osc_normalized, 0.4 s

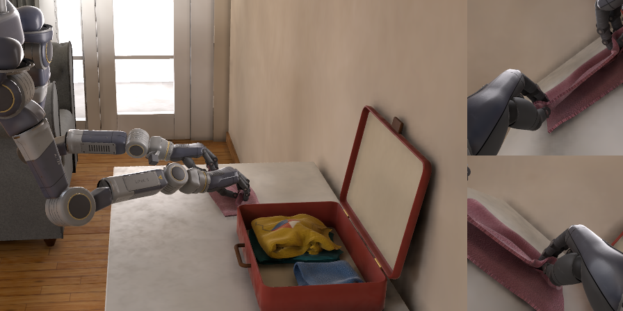R 643 31 30, 55 23 -81, 74 32 59, 0, tips 7 48 121, 18 56 125, 4 62 128, -12 52 122, -27 53 109. L 581 199 28, 59 -1 -81, -80 2 -59, 0, tips 12 -46 121, 18 -56 126, 4 -58 126, -12 -50 121, -28 -52 109. Base. Camera 366 -1838 858, 13 93 -35, 99 -13 2

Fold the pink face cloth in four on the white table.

[0.090, 0.009, 0.083, -0.042, 0.108, -0.001, 1.00, 0.000, 0.000, 0.000, 0.000, 0.000, 0.000, 0.000, 0.000, 0.000, 0.000, 0.000, 0.000, 0.000, 0.000, 0.000, 0.094, 0.011, 0.112, -0.004, 0.115, -0.013, 1.00, 0.000, 0.000, 0.000, 0.000, 0.000, 0.000, 0.000, 0.000, 0.000, 0.000, 0.000, 0.000, 0.000, 0.000, 0.000, 0.000, 0.000, 0.000]
